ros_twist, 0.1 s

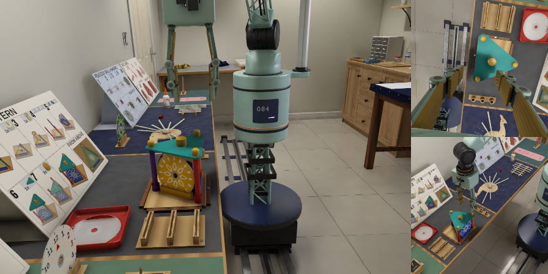R 781 -314 280, 2 0 -100, 0 -100 0, 77. Camera 1536 -278 429, -94 -2 -34, 0 100 -4

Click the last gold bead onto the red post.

twist: {linear: {x: 0.000, y: -0.001, z: 0.000}, angular: {x: 0.00, y: 0.00, z: 0.00}}
gripper: {position: 0.100}
